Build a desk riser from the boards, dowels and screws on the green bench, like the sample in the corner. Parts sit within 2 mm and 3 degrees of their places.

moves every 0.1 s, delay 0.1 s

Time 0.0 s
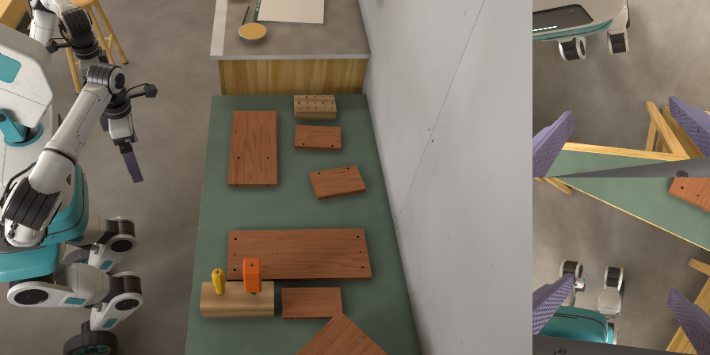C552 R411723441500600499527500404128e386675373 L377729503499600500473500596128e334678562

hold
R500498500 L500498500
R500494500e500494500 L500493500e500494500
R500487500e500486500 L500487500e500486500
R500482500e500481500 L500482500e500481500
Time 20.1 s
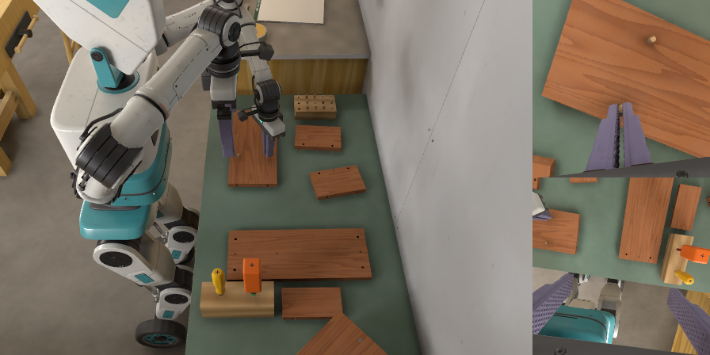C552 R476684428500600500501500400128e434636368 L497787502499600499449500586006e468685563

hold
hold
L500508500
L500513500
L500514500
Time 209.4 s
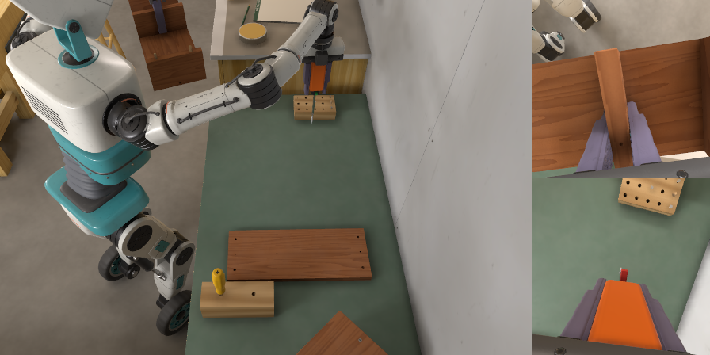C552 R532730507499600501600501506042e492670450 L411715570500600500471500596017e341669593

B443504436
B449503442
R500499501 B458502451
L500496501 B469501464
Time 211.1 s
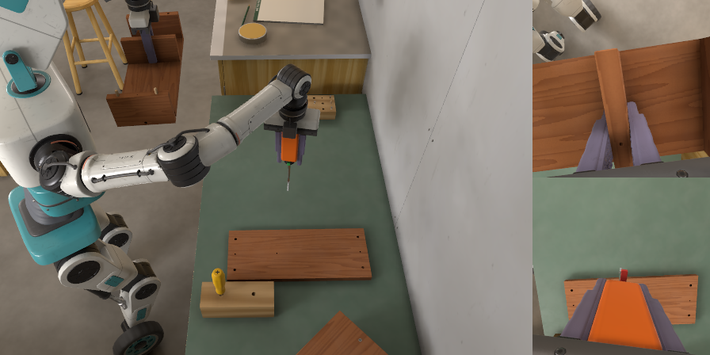C552 R511730445500600501598501482042e456670395 L410715536501600500495500600017e348669573

L500496499 B507500467
R500500497 L501496498 B509500453
L501496497 B511499442
R499498498 B512499434
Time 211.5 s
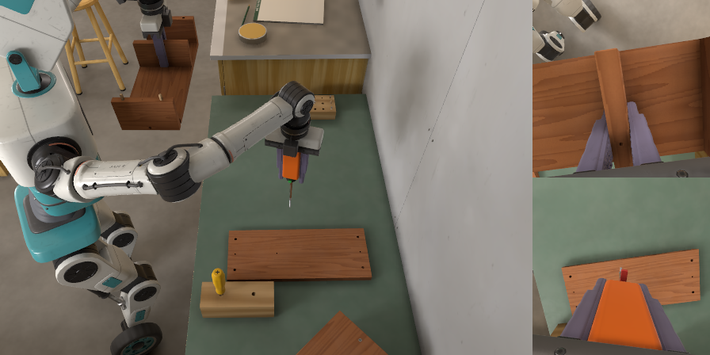C552 R512730427500600500596500471042e452670386 L422715529501600500507500600017e361669573

B513499431
B513499432
R499498500 B513499436
B511500444
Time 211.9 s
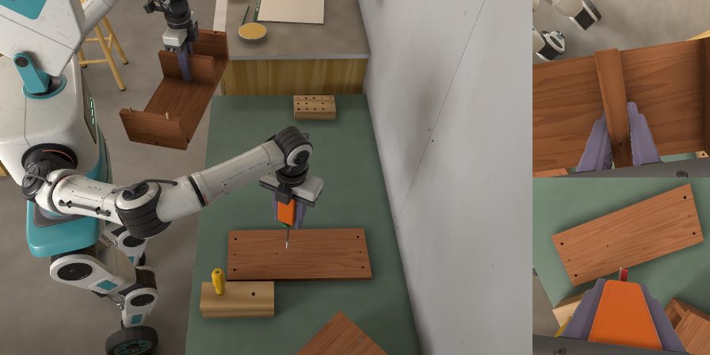C552 R508730394500600501587501451042e441670366 L442715512500600500527500596017e391669569

B508500455
R499498501 B506500469
R499498502 B503500484
R500498503 L498496501498500500500
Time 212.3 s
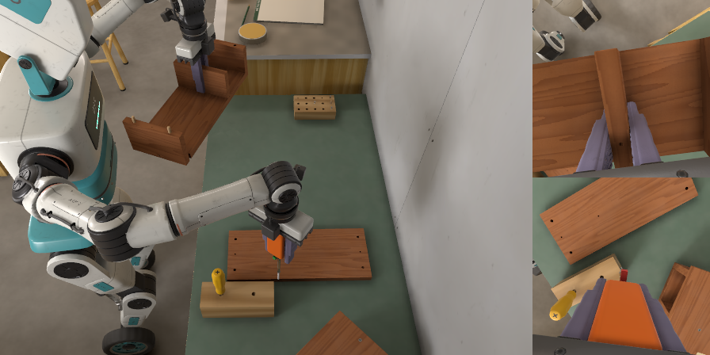C552 R503730375500600501581501441042e431670354 L451715501500600500539500592017e411669562

hold
hold
hold
hold
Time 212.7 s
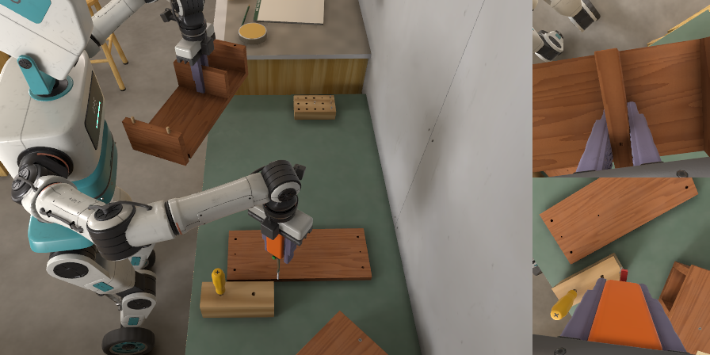C552 R503730376500600501581500441042e431670355 L451715501501600500539499592017e412669562

L499496500
B500500499
B502500491
B505500477
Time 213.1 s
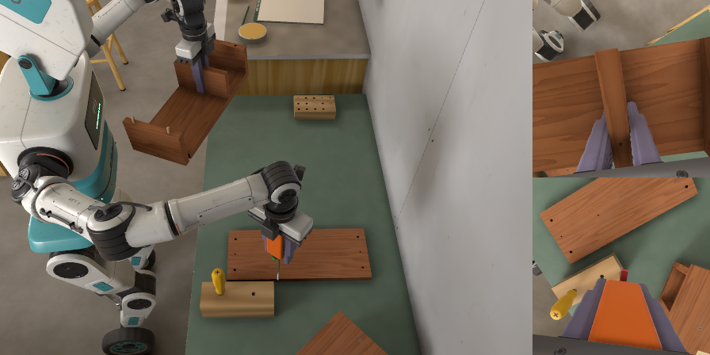C552 R503730375500600501580500441042e431670354 L451715501501600500540499592017e412669562

B507500461
R499499498 L500495497 B510500448
L499495497 B512499439
R499499499 B513499433
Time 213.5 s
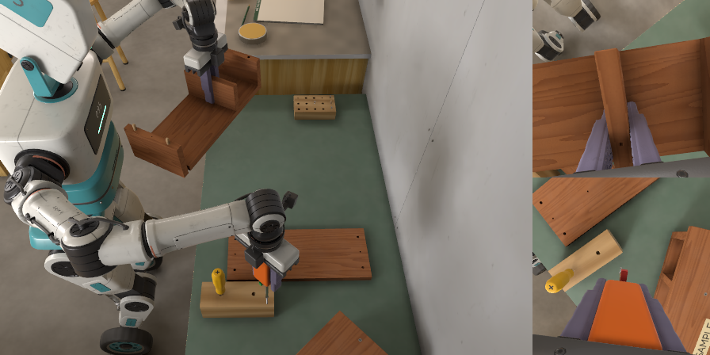C552 R494729356500600501572500431042e422670347 L460715488501600500551500586017e426669555

R499499499 B513499431
B512499433
B511499439
R499498501 B510500448
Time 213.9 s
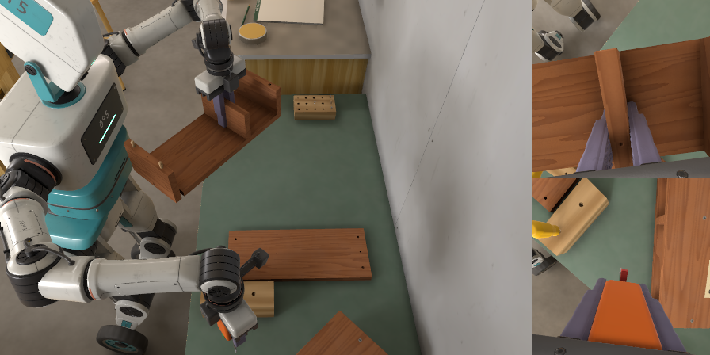C552 R474730326500600501554501416042e399670332 L471715462501600500570499572017e456669533

B508500459
R500498502 L499496501498500501500 B505500473
R500498502 B502500489
R500498502 L498495502
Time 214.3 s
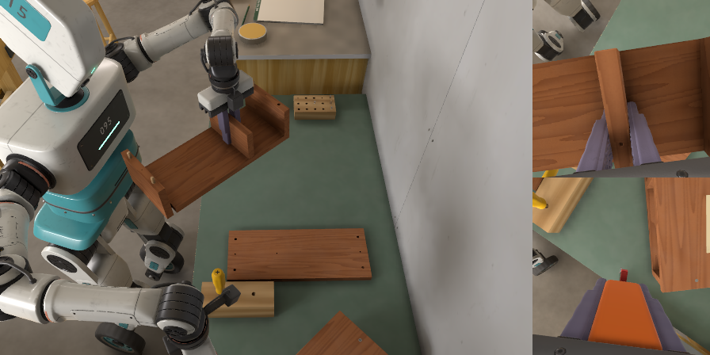C552 R464730316500600501546501411042e391670329 L473715451501600500576499565017e464669524

hold
hold
hold
L499495500
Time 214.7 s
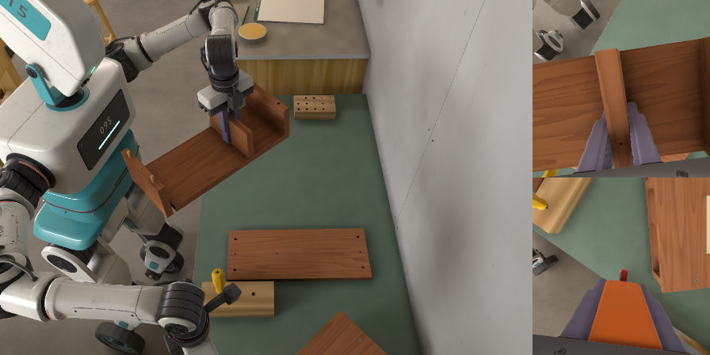C552 R465730317500600501547501412042e391670329 L473715452501600500576499566017e464669524

hold
hold
hold
R497493507503496499500 L498505505497498502500
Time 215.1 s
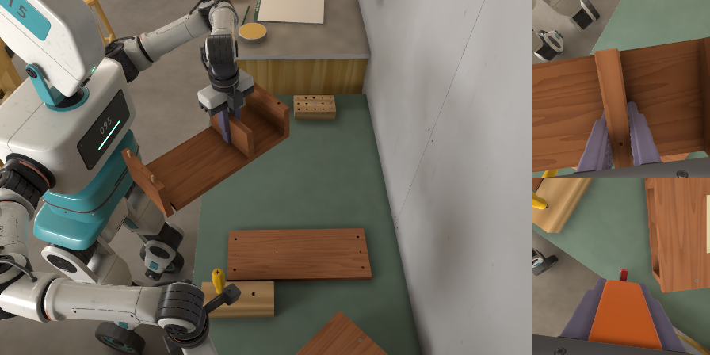C552 R465730317500600501547501412042e391670329 L474715452501600500576499565017e464669524

R495485515506492497500 L499517511496495503500
R491476525509488495500 L499531520495491504500
R488471533513483494500 L499540525493488505500
R486471538515481492500 L498546529492487506500e488530546
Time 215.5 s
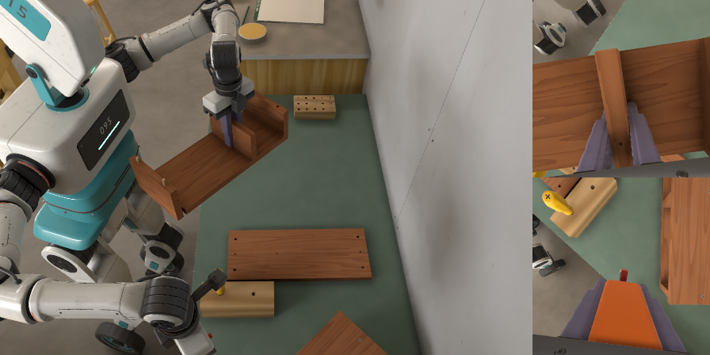C552 R462723325505599512559507420042e387670327 L474726459500600495568504573017e464675532

R485473540515481491500 L498547529492488506500e484530543
R484478542514481490500 L498547529493488506500e480528541
R483485545514481489500 L499547529493487506500
R482491546514482487500 L499546529492487507500
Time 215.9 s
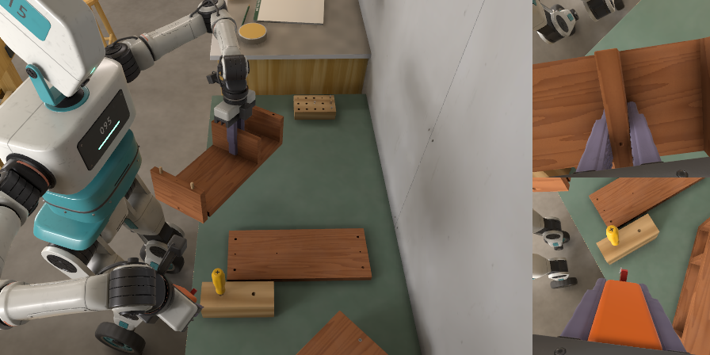C552 R456713343512593535581511443042e377671323 L474750472495599485552516584017e458688552

R482496546514483486500 L499546528493487507500
R482505544513483485500 L499544525494489506500
R484514540513483484500 L499540521495491505500
R487523535513484483500 L499529513495494503500
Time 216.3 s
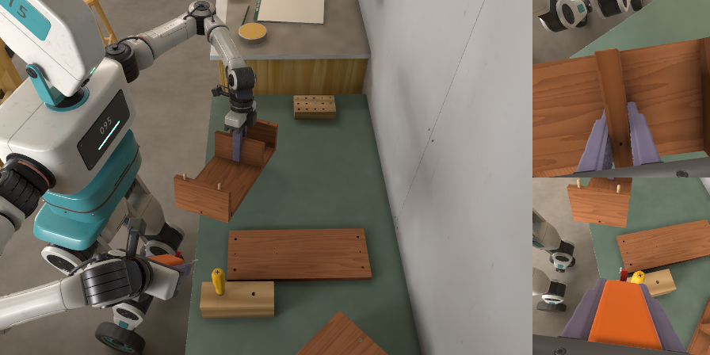C552 R449713362519580556595500468042e365680318 L474772483491597476533526591017e447699566

R489530530512486482500 L500518506
R490535526512487481500 L500507501
R491537523511487481500 L499500499498500501500
R492538521511489480500
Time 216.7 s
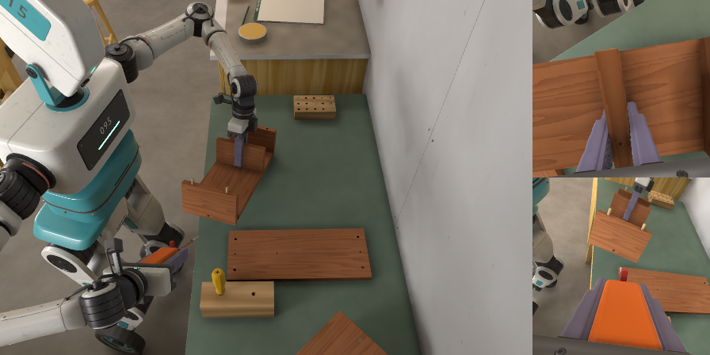C552 R444727376525562575596477487042e354691316 L474781486490596474529528591017e443702568

R492539519510490479500
R492540517510491478500
R493539517509492479500
R496534519507494483500e512506498 L499496499497500500500
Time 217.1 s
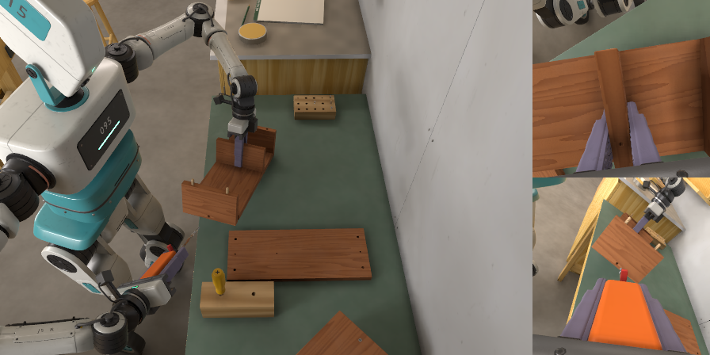C552 R441744384529539587586448495042e349698316 L474781486490596474529528592017e444702568

R499526521505495487500e517505499
R501515518502497492500 L499496500
R501508513
R501502507
